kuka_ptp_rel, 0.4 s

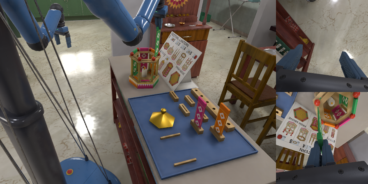R joints -2 41 87 0 -108 -1, 696 -191 1211, 34 2 -94, -5 100 0, 9. L joints 27 17 96 0 -114 -27, 482 418 1041, 0 0 -100, 0 100 0, 94. Torso joints 842. Base. Camera -376 -631 1535, 72 38 -57, 49 -87 3

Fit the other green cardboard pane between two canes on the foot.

R: PTP_REL {A1 -0.16, A2 -1.57, A3 -0.94, A4 -0.22, A5 2.50, A6 0.38}
R: GRIP(5.9)
L: PTP_REL {A1 0.07, A2 0.03, A3 -0.10, A4 0.03, A5 0.05, A6 -0.06}
